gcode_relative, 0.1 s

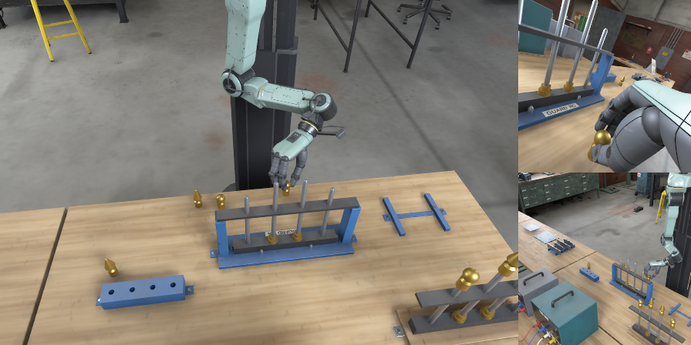R 391 142 69, 40 -5 -91, 61 -73 31, 20, tips 19 35 149, 31 75 150, 8 76 150, -13 50 70. Camera 1143 149 881, -69 -9 -72, -13 99 1

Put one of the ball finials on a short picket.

G91 G1 X2.2 Y2.5 Z21.7 A0.0 B0.1 C1.9 S5.9
M100 (thumb) 0.5 1.0 -0.7
M100 (middle) -0.8 -1.8 -0.3
